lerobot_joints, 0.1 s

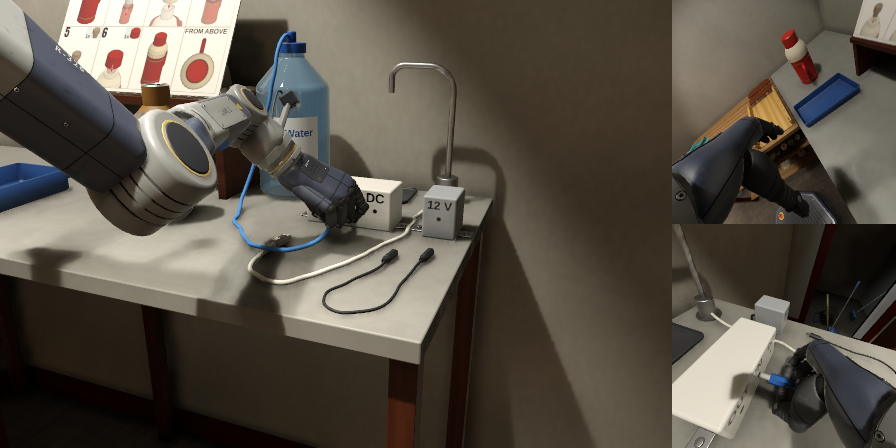R joints 40 50 -49 50 -9 -78 121, 602 -524 22, 42 -16 -89, -35 -94 0, 4, tips 18 33 106, 19 59 108, 6 45 65, -10 43 57, -21 41 52. L joints -73 95 69 55 -118 -104 78, 481 -64 313, 2 -3 -100, -35 -93 3, 96, tips 15 12 123, 21 -106 124, 4 -106 125, -13 -107 122, -28 -104 102. Torso joints 601. Camera -266 -561 331, 94 5 -34, 5 -100 0
{"right_j1.pos": 40.1, "right_j2.pos": 49.7, "right_j3.pos": -48.8, "right_j4.pos": 49.8, "right_j5.pos": -8.8, "right_j6.pos": -77.8, "right_j7.pos": 120.7, "right_grip.pos": 4, "right_thumb_x.pos": 17.9, "right_thumb_y.pos": 33.1, "right_thumb_z.pos": 106.3, "right_index_x.pos": 18.7, "right_index_y.pos": 59.2, "right_index_z.pos": 108.3, "right_middle_x.pos": 6.2, "right_middle_y.pos": 44.6, "right_middle_z.pos": 64.9, "right_ring_x.pos": -9.9, "right_ring_y.pos": 42.7, "right_ring_z.pos": 57.3, "right_little_x.pos": -21.4, "right_little_y.pos": 41.5, "right_little_z.pos": 52.2, "left_j1.pos": -73.4, "left_j2.pos": 94.7, "left_j3.pos": 68.8, "left_j4.pos": 55.0, "left_j5.pos": -118.1, "left_j6.pos": -103.9, "left_j7.pos": 77.7, "left_grip.pos": 100, "left_thumb_x.pos": 15.0, "left_thumb_y.pos": 12.0, "left_thumb_z.pos": 123.1, "left_index_x.pos": 21.1, "left_index_y.pos": -105.7, "left_index_z.pos": 124.2, "left_middle_x.pos": 4.0, "left_middle_y.pos": -106.2, "left_middle_z.pos": 125.3, "left_ring_x.pos": -12.6, "left_ring_y.pos": -106.9, "left_ring_z.pos": 121.5, "left_little_x.pos": -28.2, "left_little_y.pos": -104.4, "left_little_z.pos": 102.2, "t1.pos": 600.6}

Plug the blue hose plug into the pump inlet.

{"right_j1.pos": 39.3, "right_j2.pos": 50.4, "right_j3.pos": -48.5, "right_j4.pos": 48.2, "right_j5.pos": -8.6, "right_j6.pos": -77.2, "right_j7.pos": 120.8, "right_grip.pos": 0, "right_thumb_x.pos": 17.9, "right_thumb_y.pos": 35.8, "right_thumb_z.pos": 104.9, "right_index_x.pos": 19.4, "right_index_y.pos": 54.2, "right_index_z.pos": 106.0, "right_middle_x.pos": 6.2, "right_middle_y.pos": 44.6, "right_middle_z.pos": 65.0, "right_ring_x.pos": -9.9, "right_ring_y.pos": 42.8, "right_ring_z.pos": 57.1, "right_little_x.pos": -21.6, "right_little_y.pos": 41.5, "right_little_z.pos": 51.8, "left_j1.pos": -73.4, "left_j2.pos": 94.7, "left_j3.pos": 68.8, "left_j4.pos": 55.1, "left_j5.pos": -118.1, "left_j6.pos": -103.8, "left_j7.pos": 77.7, "left_grip.pos": 100, "left_thumb_x.pos": 15.0, "left_thumb_y.pos": 12.0, "left_thumb_z.pos": 123.1, "left_index_x.pos": 21.1, "left_index_y.pos": -105.7, "left_index_z.pos": 124.2, "left_middle_x.pos": 4.0, "left_middle_y.pos": -106.2, "left_middle_z.pos": 125.3, "left_ring_x.pos": -12.6, "left_ring_y.pos": -106.9, "left_ring_z.pos": 121.5, "left_little_x.pos": -28.2, "left_little_y.pos": -104.4, "left_little_z.pos": 102.2, "t1.pos": 600.6}
